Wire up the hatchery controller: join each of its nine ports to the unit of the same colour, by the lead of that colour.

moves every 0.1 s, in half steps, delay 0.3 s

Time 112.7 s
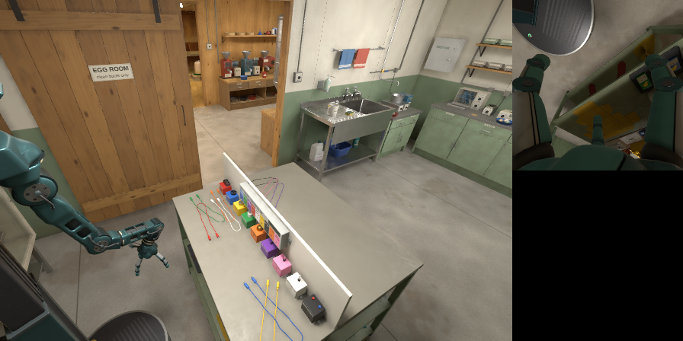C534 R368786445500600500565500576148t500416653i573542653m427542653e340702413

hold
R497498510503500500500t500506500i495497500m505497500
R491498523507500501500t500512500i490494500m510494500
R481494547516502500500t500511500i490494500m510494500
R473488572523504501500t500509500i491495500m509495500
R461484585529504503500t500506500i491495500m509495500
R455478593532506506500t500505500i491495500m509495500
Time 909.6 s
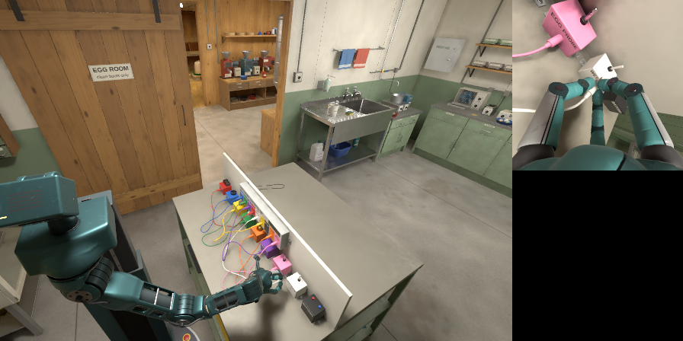C534 R534746398572557539566459438008t500486653i507504650m488507653e441726356

Ri501501501
Rm505497498
hold
hold
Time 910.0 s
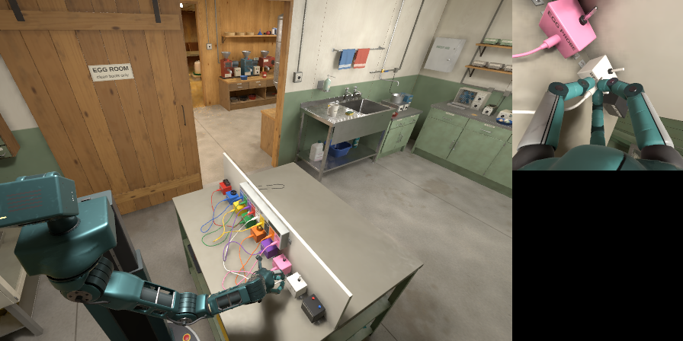C534 R534746398572557539567459438008t500486653i507504650m487507652e442725357

hold
hold
hold
R507500504
R516502509
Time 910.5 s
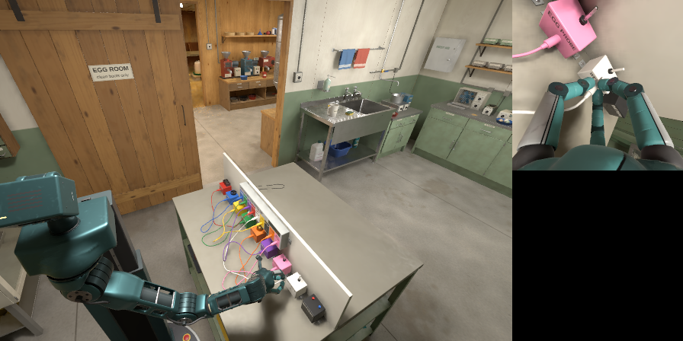C534 R534746398572557539567459438008t500486653i508505651m487507653e442725357

R525504514
R531508516
R532510514
R525510511
R515508507
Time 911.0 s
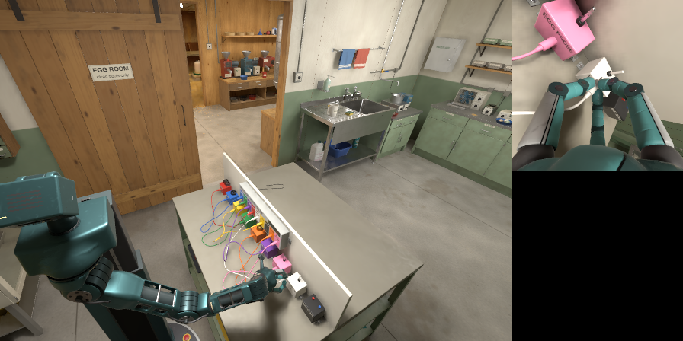C534 R538747400572557539567459438008t500486653i508505651m487507653e445721358

R507506504
R504506501
R500508500
R500510500
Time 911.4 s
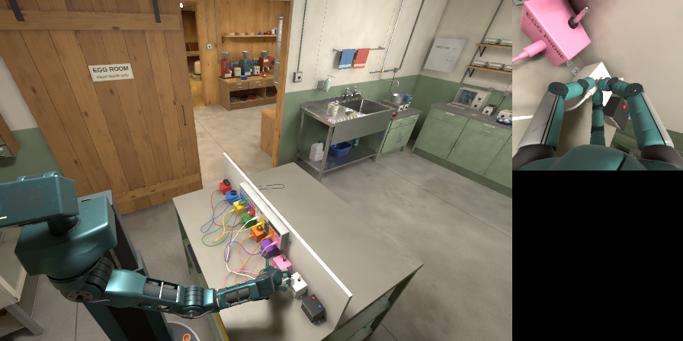C534 R543749403572557539567459438008t500486653i508505651m487507653e448718359

R500510500
hold
hold
R498504499500500503500
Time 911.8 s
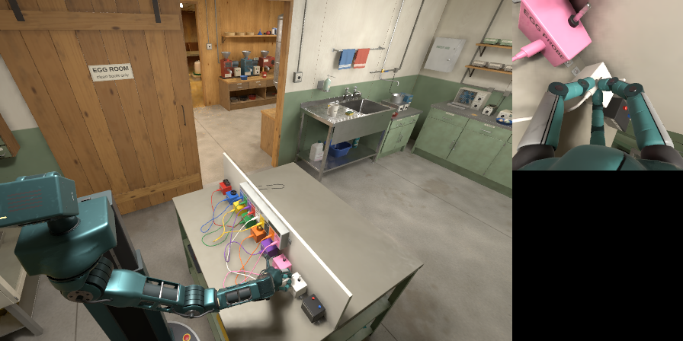C534 R543751403572557539567459438008t500486653i508505650m487507653e448717359

R498506499t500502499m504498498
R497508497t500501500m501499499
R494512498t500499500m499500500
R493514496t500498500i501501500m499501500
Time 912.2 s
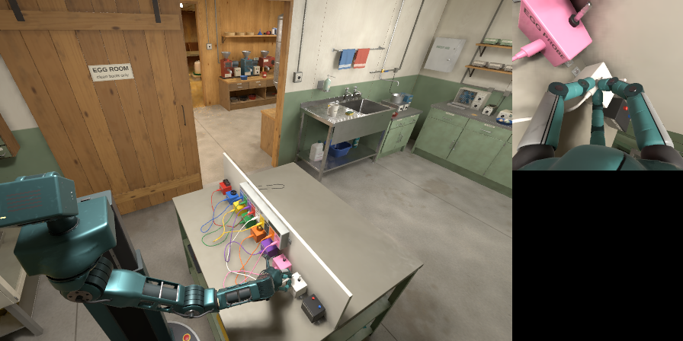C534 R543751403572557540567459438008t500486652i508505651m487507653e449717359

R491516495t500497500i502501500m498501500
R491518495t500496500i503502500m497502500
Ri502501500
R498506499m497502501
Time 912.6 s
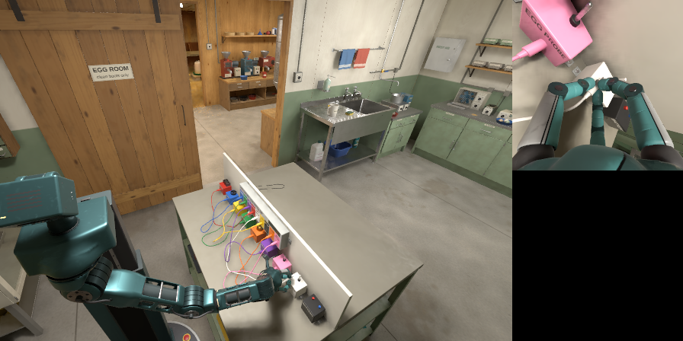C534 R543751403572556540566459438009t500486652i508505650m487508653e448718359

Ri500500499m499501500
Ri499499499
hold
hold
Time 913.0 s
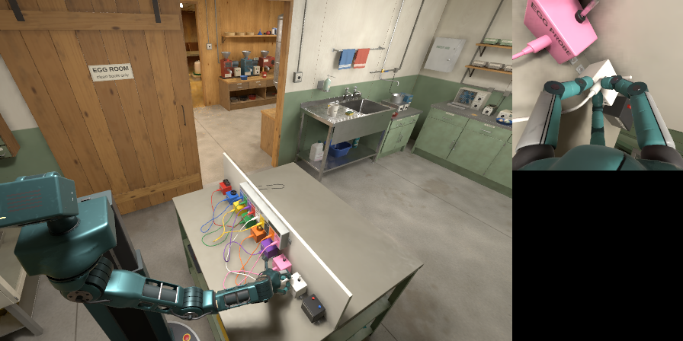C534 R542753402572557540567459438017t500482652i513507651m484509653e447719359

Ri497498498
hold
Ri501501501m501499500
Rt500504500i503502501m504497500
R500500500i503502501
Rt500504500i502501501m505497500
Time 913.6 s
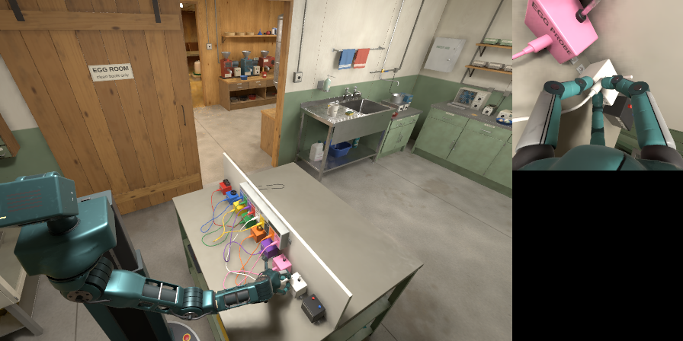C534 R541753402572557540567459438018t500482652i513508651m483510652e447720359

Rt500505500m505497500
R500496500m505497500
R500494500t500503498i495497498m506497497
R498492499t500508495i487493494m514492491
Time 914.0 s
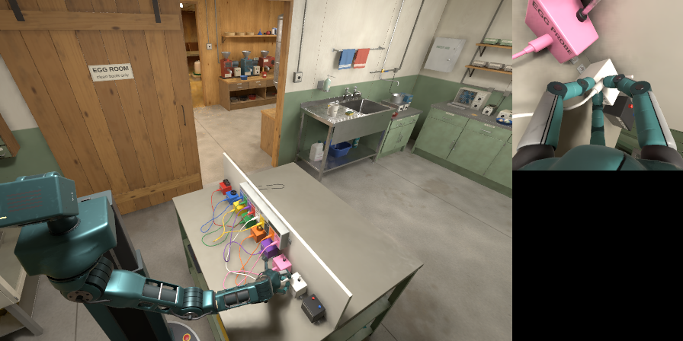C534 R541753402572558539567460438015t500486652i517510652m488507653e447720359

R494492498t500514491i481489488m520488485
R484490491t500511494i486492492m515491489
R475486486t500508496i489494494m513493492
R466488481
